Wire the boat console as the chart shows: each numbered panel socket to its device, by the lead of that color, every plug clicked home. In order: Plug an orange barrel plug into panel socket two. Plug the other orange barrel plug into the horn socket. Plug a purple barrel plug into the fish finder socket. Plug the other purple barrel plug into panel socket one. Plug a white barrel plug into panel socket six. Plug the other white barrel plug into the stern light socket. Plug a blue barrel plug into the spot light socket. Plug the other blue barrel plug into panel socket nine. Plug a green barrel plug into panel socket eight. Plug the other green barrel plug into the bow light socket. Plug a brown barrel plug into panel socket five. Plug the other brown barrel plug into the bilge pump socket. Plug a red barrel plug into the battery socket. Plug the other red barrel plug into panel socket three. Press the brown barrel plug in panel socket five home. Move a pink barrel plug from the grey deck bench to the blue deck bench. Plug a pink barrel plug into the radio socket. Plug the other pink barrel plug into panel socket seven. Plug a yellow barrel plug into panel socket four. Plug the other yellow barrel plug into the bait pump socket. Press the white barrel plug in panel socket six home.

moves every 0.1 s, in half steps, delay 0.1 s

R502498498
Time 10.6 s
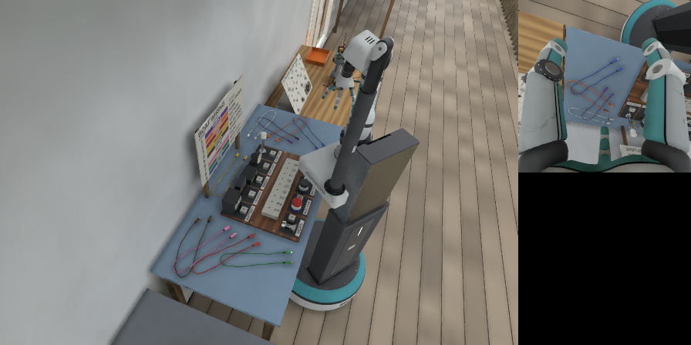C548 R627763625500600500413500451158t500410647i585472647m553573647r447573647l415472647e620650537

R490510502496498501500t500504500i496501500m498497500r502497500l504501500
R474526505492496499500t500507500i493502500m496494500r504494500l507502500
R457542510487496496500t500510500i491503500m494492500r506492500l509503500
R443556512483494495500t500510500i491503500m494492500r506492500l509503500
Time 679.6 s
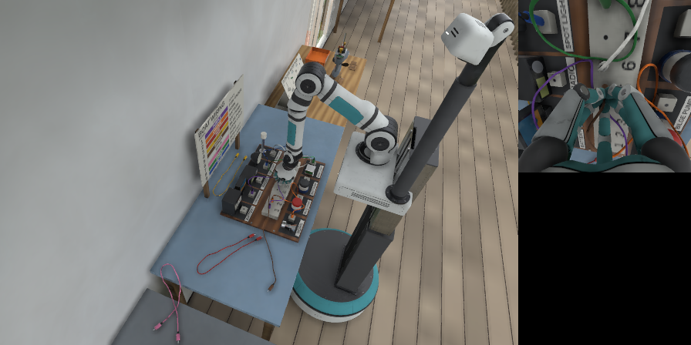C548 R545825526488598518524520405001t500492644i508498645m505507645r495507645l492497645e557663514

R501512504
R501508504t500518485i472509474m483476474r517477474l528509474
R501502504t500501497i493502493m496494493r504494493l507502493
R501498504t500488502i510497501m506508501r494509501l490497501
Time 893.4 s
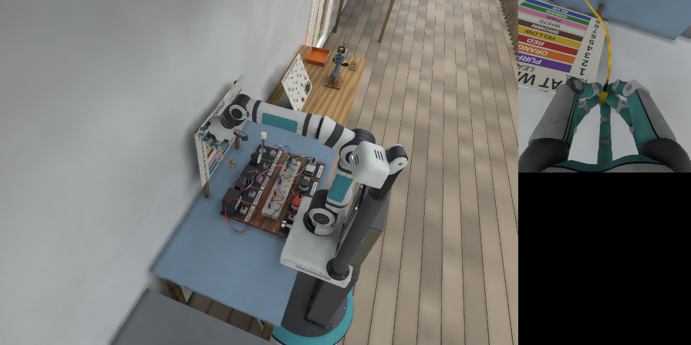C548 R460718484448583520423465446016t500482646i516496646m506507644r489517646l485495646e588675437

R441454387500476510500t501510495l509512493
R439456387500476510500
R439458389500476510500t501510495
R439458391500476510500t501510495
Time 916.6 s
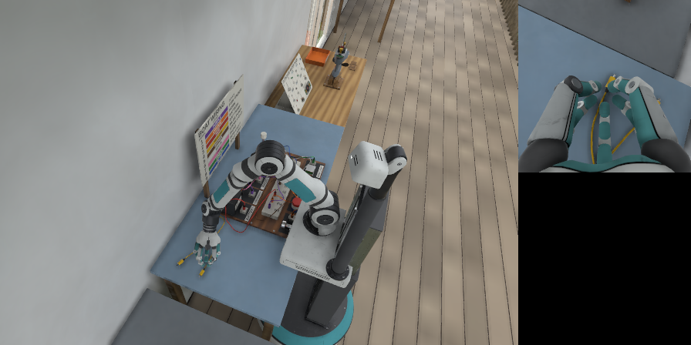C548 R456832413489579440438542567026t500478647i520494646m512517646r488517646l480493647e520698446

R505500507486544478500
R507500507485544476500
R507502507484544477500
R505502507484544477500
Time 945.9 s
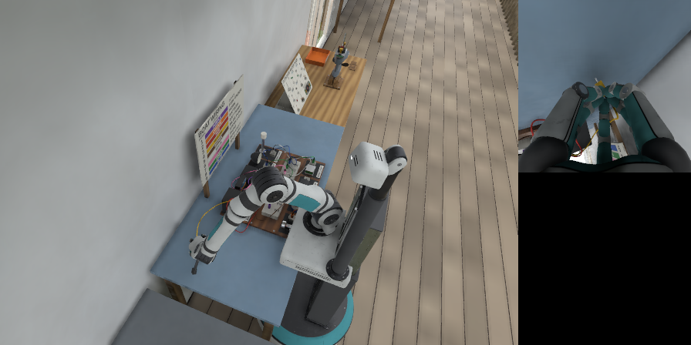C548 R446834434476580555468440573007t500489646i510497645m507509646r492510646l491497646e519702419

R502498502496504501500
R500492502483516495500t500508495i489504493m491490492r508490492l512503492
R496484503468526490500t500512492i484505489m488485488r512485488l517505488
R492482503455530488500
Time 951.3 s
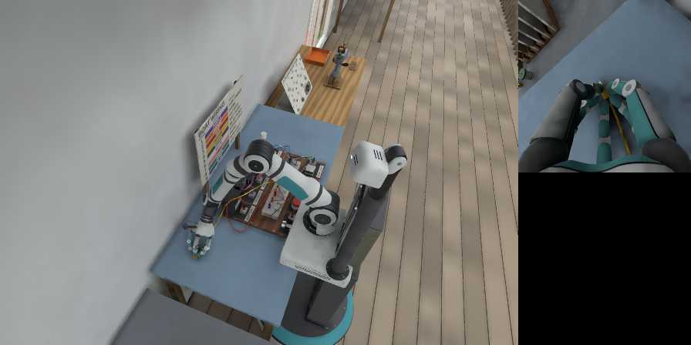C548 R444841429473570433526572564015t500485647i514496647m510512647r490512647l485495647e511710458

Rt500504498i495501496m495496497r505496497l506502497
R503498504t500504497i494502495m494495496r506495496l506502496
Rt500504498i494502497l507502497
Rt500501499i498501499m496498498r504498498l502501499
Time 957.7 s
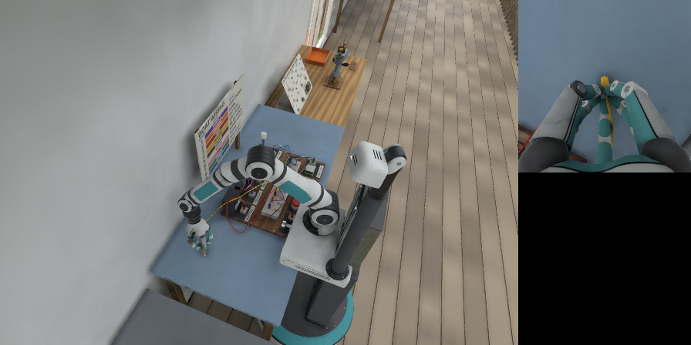C548 R450835434518594471450534580012t500485647i514496646m508512646r492511646l487495646e512706447

R501500504521500513500
R501500504521500513500
R502500502512500508500
hold
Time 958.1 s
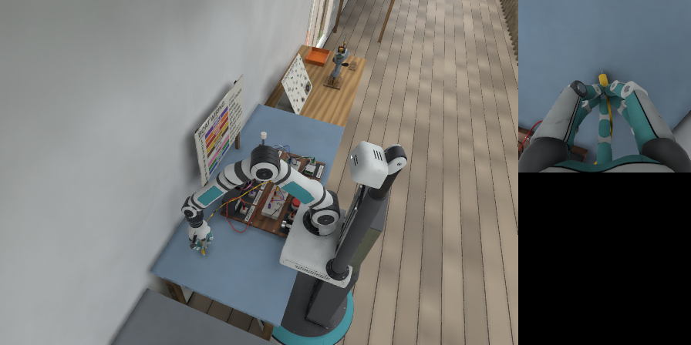C548 R450836435509598485448518584013t500485647i514496646m509512646r491512646l487495646e516701443

hold
R501500504491506494500
R501502504480510489500
R499504504473514487500
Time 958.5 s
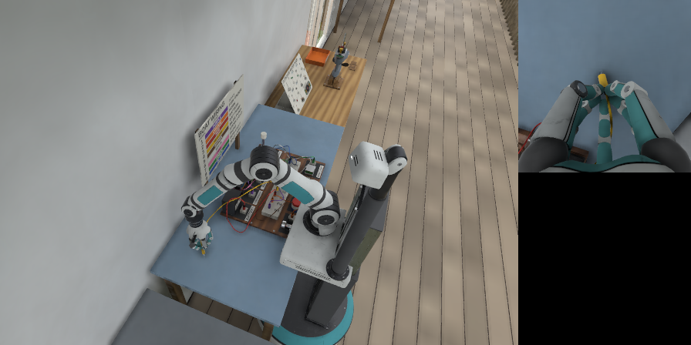C548 R450836435512597480451523584013t500485647i514496646m509512646r491512646l487495646e515702444

R501504504468516483500
R501506504465518484500
R501506504465518486500
R500506502465516488500
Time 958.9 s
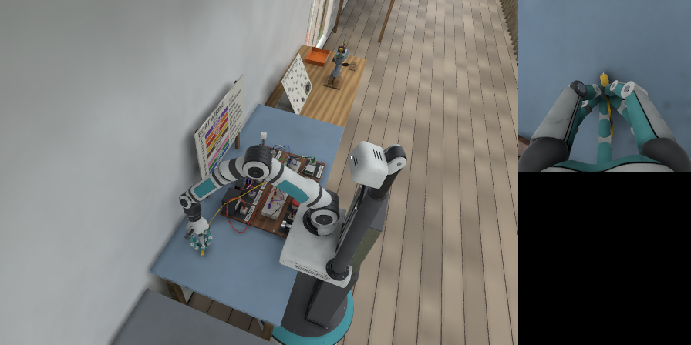C548 R449838435519586453468551580013t500485647i514496646m509512646r491512646l487495646e508711453

R502506502468516490500
R502504502476512492500
R502500502483508495500
hold
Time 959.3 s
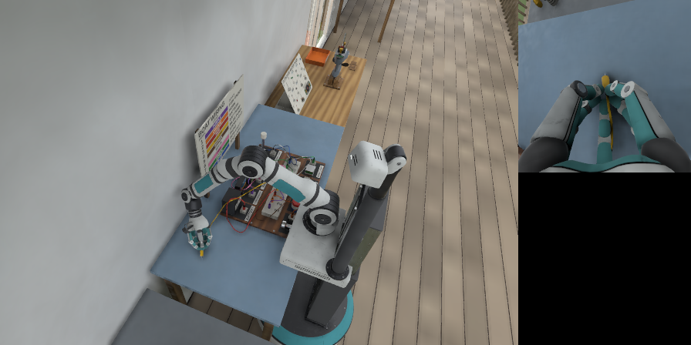C548 R449838435519575437478566572013t500485647i514496646m509512646r491512646l487495646e506717458

hold
hold
hold
hold
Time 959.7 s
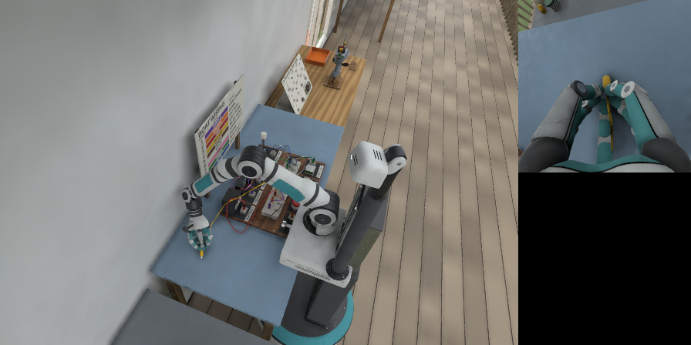C548 R449838435519574435479568570013t500485647i514496646m509512646r491512646l487495646e505718459

hold
R502500498498512500500t500501500i499500500
R501502492496526499500t500504497i495502497m497495497r503496497l505502497
R498500488498536498500t500502500i499500500m499499500r501500500l501501500
R495498483498542500500t500501499i499500499m499499499r501499499l501501499
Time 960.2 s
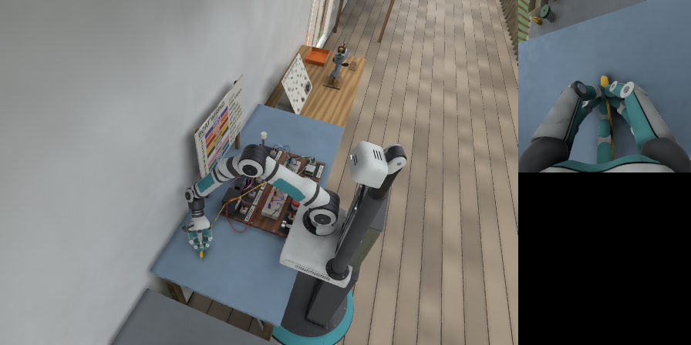C548 R449839433511572432489569571009t500488645i511496645m507510645r492510645l488496645e506717460

R492498479496544501500t500504498i495501497m497496497r503496497l505502497
R488500478496546501500t500506497i492502496m495493496r505493496l508502496
R486500478496542501500r504494497
R486498480496536503500i494502497m497495497
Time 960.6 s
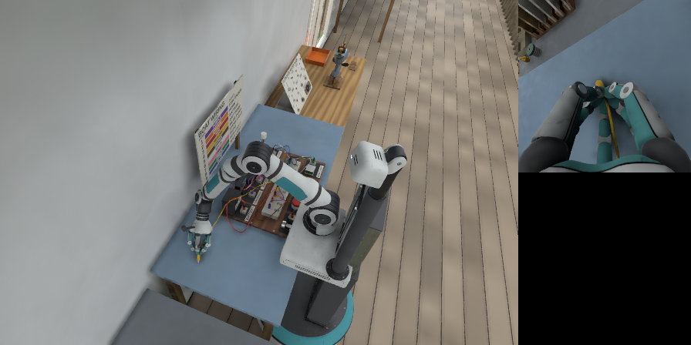C548 R445839428485570431515571569004t500490645i509497644m506508645r494508644l491497644e510711458

R487498484496528503500t500497502i503500502m502502502r498503502l496499502
R489498486498518500500t500499501i500500501m500500501r499501501l499500501
R497498492500508500500t500498501i502499501m501501502r498502502l497500502
Rl499500501
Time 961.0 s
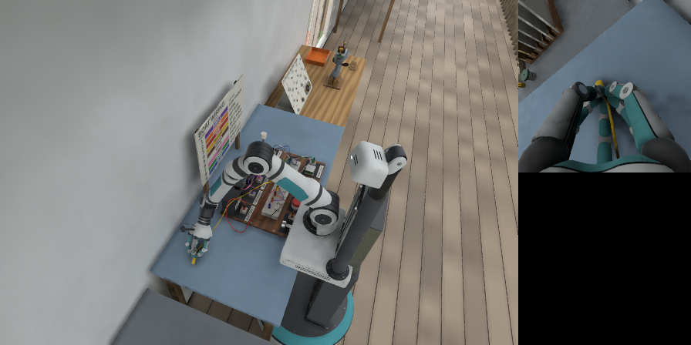C548 R442839425475569433525572565009t500487647i512496646m507510647r492510646l488496646e511709456

hold
Rm500500499
R502498500r501499500
R500498500500502500500
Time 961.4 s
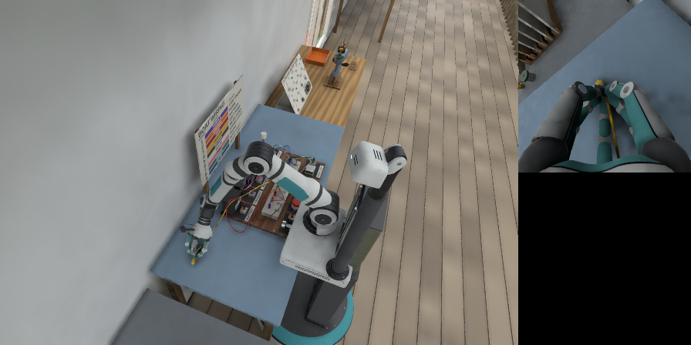C548 R442839425474569433525572565011t500487647i512496646m508511647r492511647l488496647e511709456

R497498496497514492500
R493500495493524483500
R491500494492526481500
R491500494494524487500
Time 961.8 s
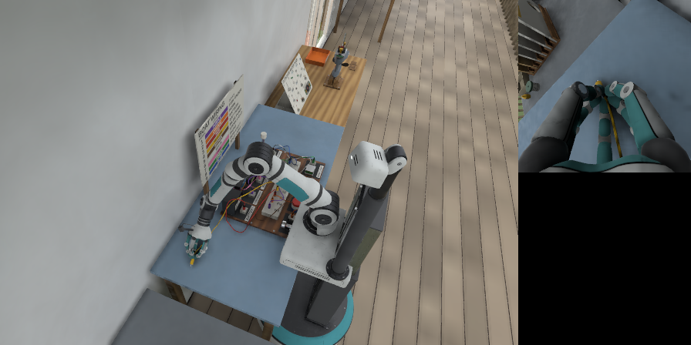C548 R440839424472570434538571559010t500487647i513496646m508511646r492511647l488496647e511709455

R491498494501506504500
R491498494510486523500
R491498494516476530500
R491498494513478526500
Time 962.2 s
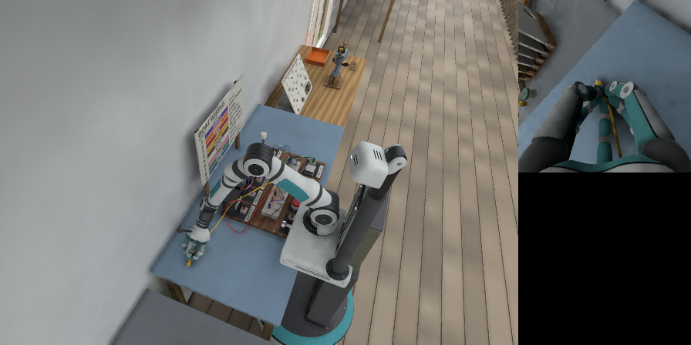C548 R437840422467570436530572563010t500487647i513496646m508511646r492511647l488496647e510709453

R491498496503498508500
R495498497494516489500
R500498498494516489500
hold
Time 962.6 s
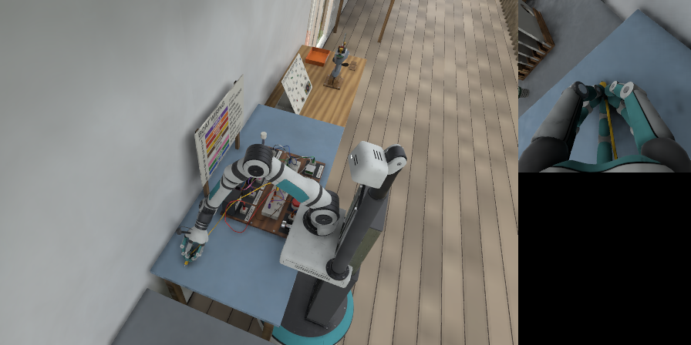C548 R436840421465569437532572562010t500487647i513496646m508511646r492511647l488496647e510709452

R502496500
Rr500499499
hold
hold
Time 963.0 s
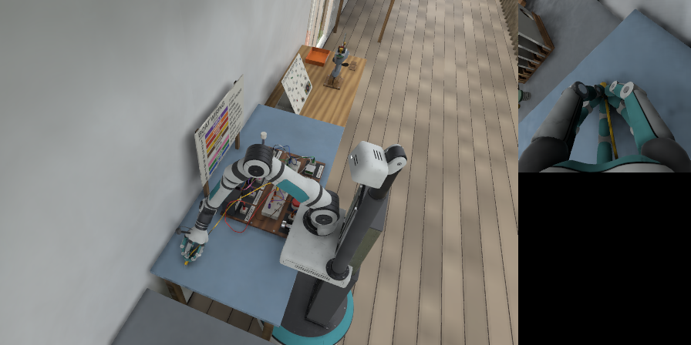C548 R435839421465570437533572561010t500487647i513496646m508511646r492510647l488496647e510709452

R502496500t500501500
R502494500t500504498i496502497m497496497r503496497l505502497
R502492500t500507496i491503495m495492495r506492495l509503495
Rl509503495
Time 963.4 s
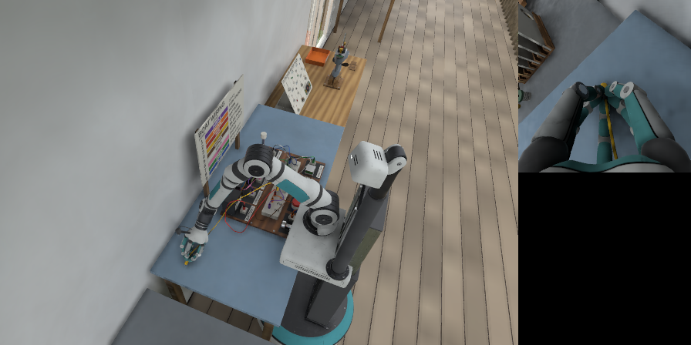C548 R435839421465570437533572561006t500489646i511497645m507509645r494509645l490497645e510708452

R500494502i494502497m496494497
R500494502
R502494500i495502497
Rm496495496
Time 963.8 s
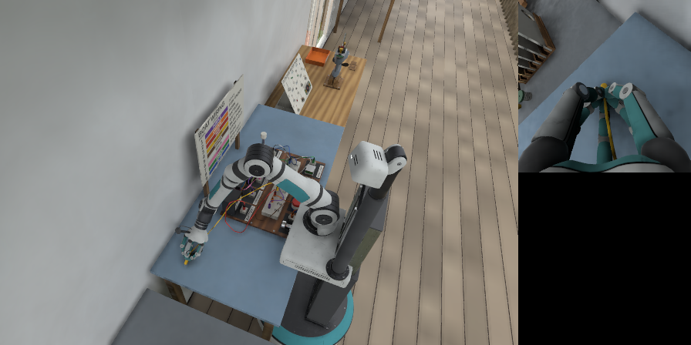C548 R435838421465570437533572561003t500490645i509497644m506508645r494508645l491497645e511708452

hold
hold
Rt500507496i489503493m493491493r507490492l512504493
Rt500508496i488504493m492490492r508489492l513504492
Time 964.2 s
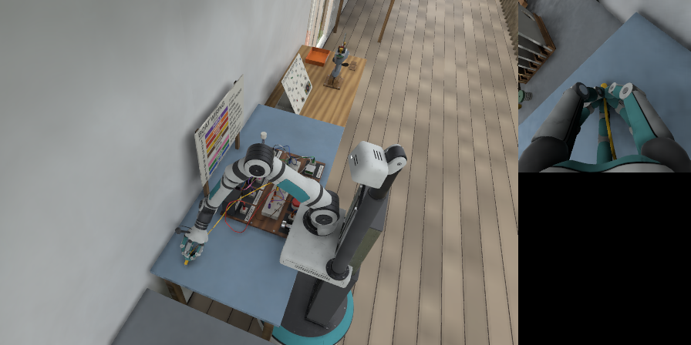C548 R435838421465570437533572561003t500490645i509497644m506508645r494508645l491497645e511708452

R502496502t500509495i487504492m491489491r509488491l514504491
Rt500509494i486505491m491488490r509487490l514504490
R503496504t500510494i485505490m490487489r510486489l516505489
R503496504t500511493i484505489m489486489r510486488l517505488
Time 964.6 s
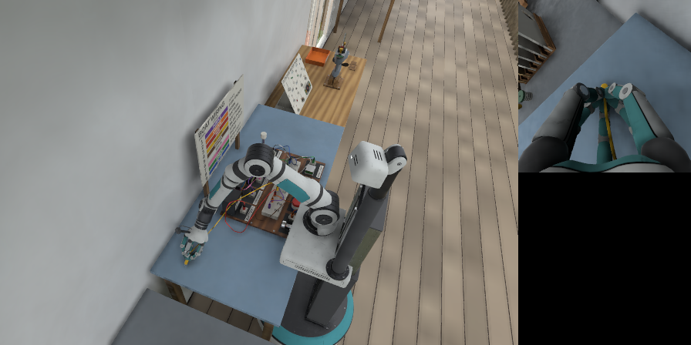C548 R435838421465570437533572561002t500491644i509497644m506507644r495507645l492498645e511708452

R505490505502496498500t500512493i482506488m489485488r511485488l518506488
R507482507509490494500t500512492i482506487m488485487r512484486l519506486
R510472510519486490500t500513491i481506486m487484485r512483485l520506485
R515464514524482489500t500514491i479507485m487483485r513482484l521507484
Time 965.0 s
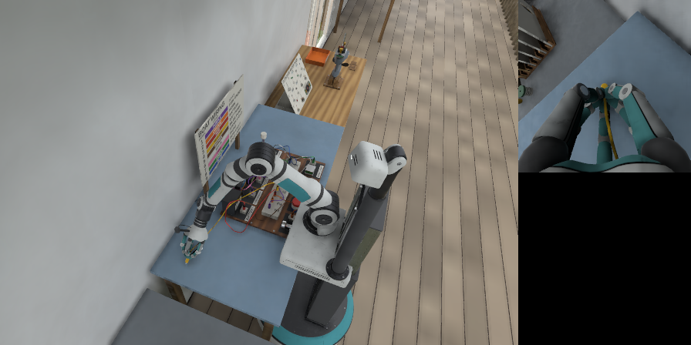C548 R436835422470573439532568566001t500492645i509497644m506507645r495507645l492498645e512706452

R511468514521484490500t500515490i478507484m486482484r514481483l522507483
R505484507511492494500
hold
hold
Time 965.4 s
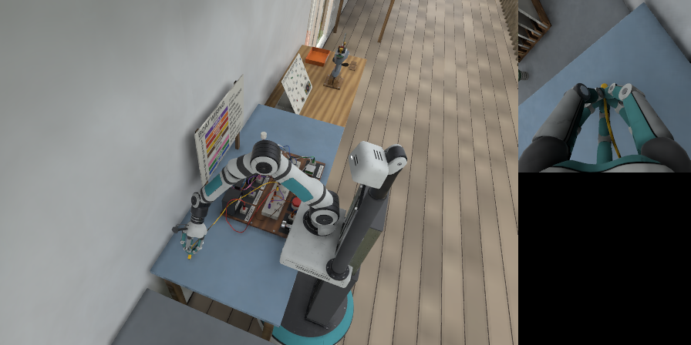C548 R438831425479582446530557576001t500492644i509497645m506507645r495507645l492498645e516702449

hold
R510476512t500518487i474509478m483478478r517477478l527508478
R519452525502498502500t500519486i473509477m483477477r517476477l528508477
R527434538504496501500i472509476m482477476r518476475l528509475
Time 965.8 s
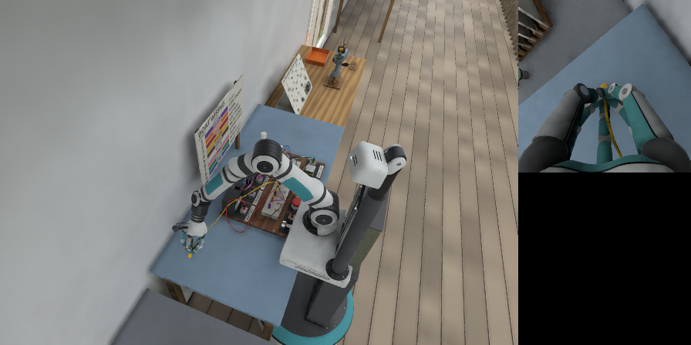C548 R439828426479582447529557577001t500492644i509497645m506507645r495507645l492498645e517700450

R533426547504494499500t500520485i471509475m482476475r518475474l529509474
R539418558506492499500t500521484i470510474m481475474r518474473l530509473
R545414567508492499500i470510473m481475473r519474472l531510472
R548414573510492498500t500522483i469510472m480474472r519473471l532510471
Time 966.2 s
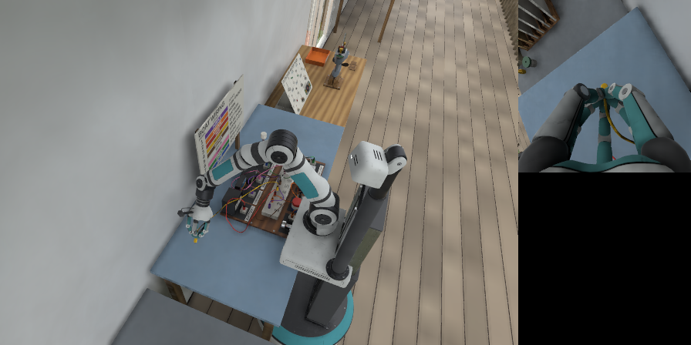C548 R448809439482585450525553581001t500492644i509497645m506507645r495507645l492498645e533688452

R549418578510490498500i468510471m480473471r520472470l532510470
R552424584510490498500t500523482i467510470m479473470r520472469l533510469
R553432588510490498500t500524481i467511468m479472468r521471467l534511467
R555444592512488498500t500524480i466511467m478472467r521471466l534511466
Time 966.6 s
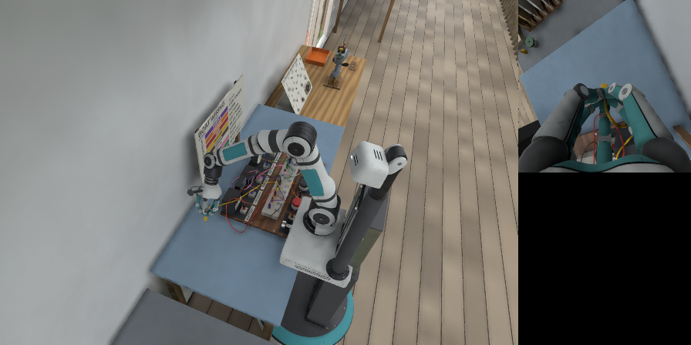C548 R459792458485588455519547586001t500492644i509497645m506507645r495507645l492498645e547682454

R558456597512488498500t500525480i465511466m478471466r522470465l535511465
R559468603512488498500t500526479i464511465m477470465r522470464l536511464
R560474605514488497500t500526478i464512463m477470463r522469462l536511462
R564480604514488497500
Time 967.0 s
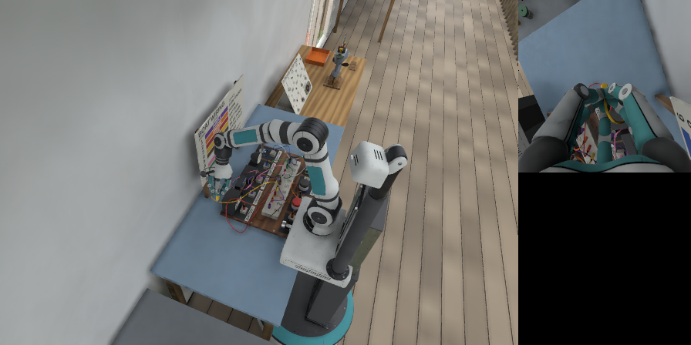C548 R469786477489591461513540591001t500493644i509497645m506507645r495507645l492498645e553680455

R569486601514486497500
R576494596514486497500
R582498591514488497500
R587502586514488497500
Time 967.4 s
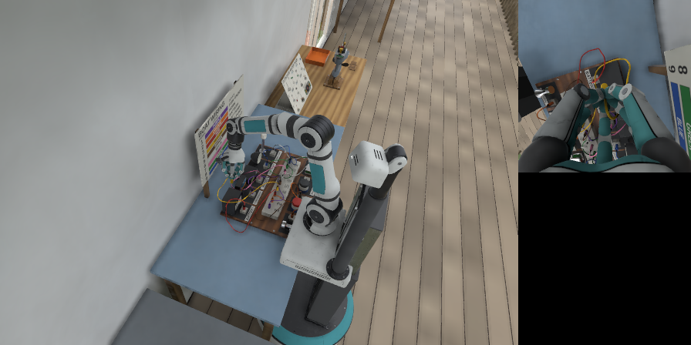C548 R485783499493595470504531595001t500493644i509498645m506507645r495507645l492498645e558679458

R590502583514488497500
R596502578514488497500
R600504571512488500500
R605510564512488500500
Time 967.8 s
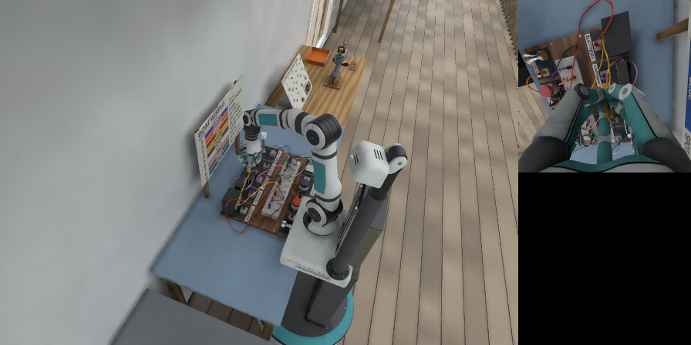C548 R505784517496597478496522598001t500493644i509498645m506507645r495507645l492498645e563678459

R608512559514488497500
R609516553514488497500
R600520547512488498500
R564514529
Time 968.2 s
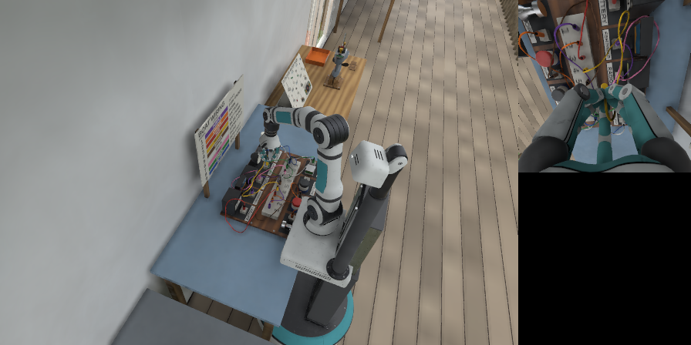C548 R530788531497599487487512598001t500493644i509498645m506507645r495507645l492498645e571677458

hold
R502500502
R500500500502500498500
hold
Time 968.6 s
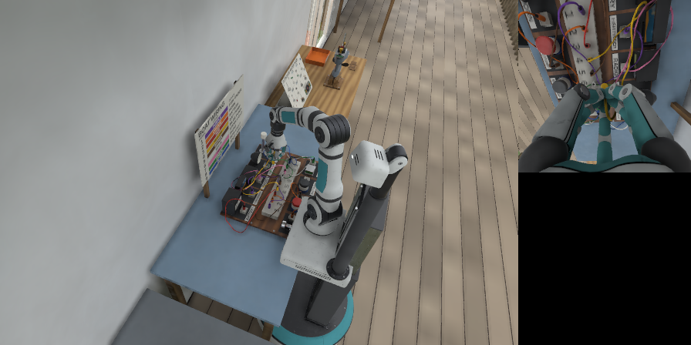C548 R533789532499599488486511598001t500493644i509498645m506507645r495507645l492498645e571677458

hold
hold
hold
hold
R500500498
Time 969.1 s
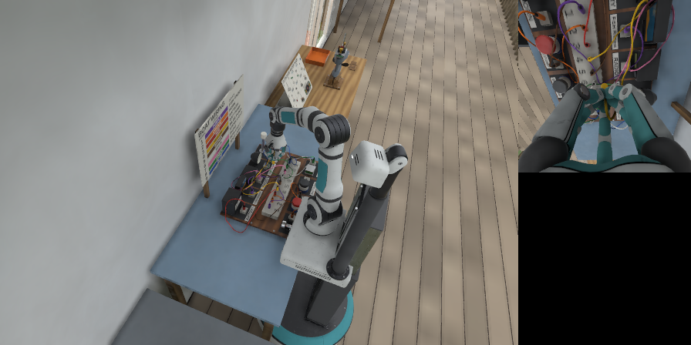C548 R533789532499599489486511598001t500493644i509498645m506507645r495507645l492498645e571677458

hold
hold
hold
R548510520504496501500
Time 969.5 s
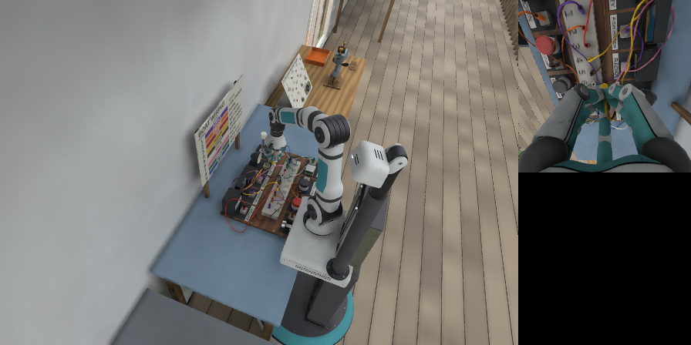C548 R533789532499599489486511598001t500493644i509498645m506507645r495507645l492498645e571677458

R594522536508492501500
R614528534510490500500
R616532523510490498500
R616538511510492498500
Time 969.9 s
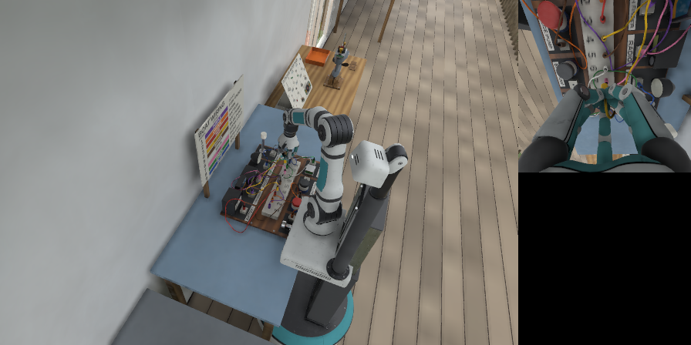C548 R552794539499600494480505598001t500493644i509498645m506507645r495507645l492498645e574677459

R611546504510492498500
R596560503
R580572502504498497500t500526478i463511462m477469462r523468461l537511462
R557576500
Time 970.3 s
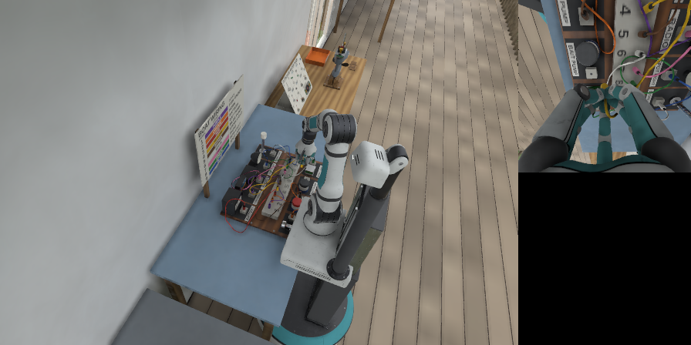C548 R576808540499600499476501597001t500493644i509498645m506507645r495507645l492498645e578678464

R538572499
R524562498
R516546497
R508524497
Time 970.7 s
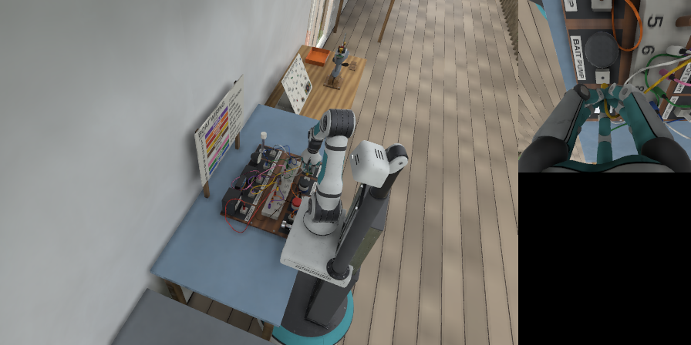C548 R582820540500600499476501597001t500493644i509498645m506507645r495507645l492498645e580681473

R502508498
hold
hold
R500504498
R498512498
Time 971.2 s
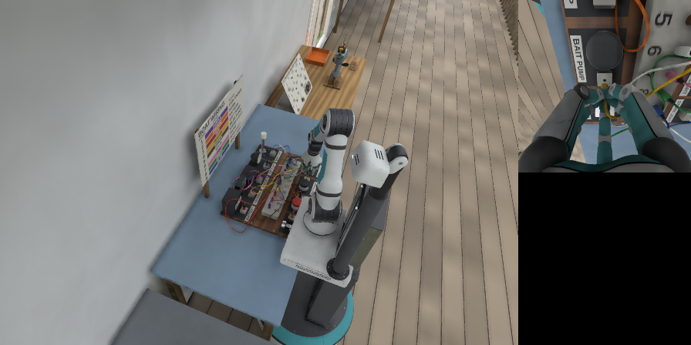C548 R583823540500600500476500597001t500493644i509498645m506507645r495507645l492498645e580682475

R498512498
R500510500
R502508502
R502508502
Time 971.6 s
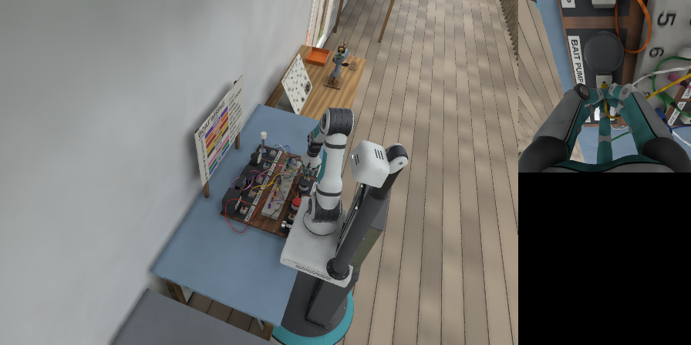C548 R583825540500600500476500597001t500493644i509498645m506507645r495507645l492498645e580683477

R500508498
R501510494
R501514494
R501518496
